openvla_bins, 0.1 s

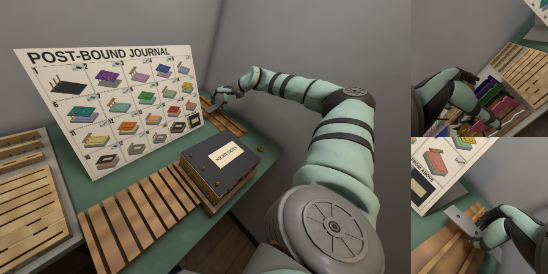R 52 -144 678, -30 70 65, -74 -60 30, 23, tips 13 22 104, 18 58 106, 3 58 105. L -416 115 12, -22 69 69, 66 62 -41, 81, tips 13 10 103, 18 -89 104, 3 -90 105. Base. Head -44 32. Camera 412, 22 -69 -69

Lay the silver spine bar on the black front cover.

131 132 115 131 118 119 25 128 128 128 128 128 128 128 128 128 128 128 128 128 128 128 255 128 128 128 128 128 128 128 128 128 128 128 128 128 128
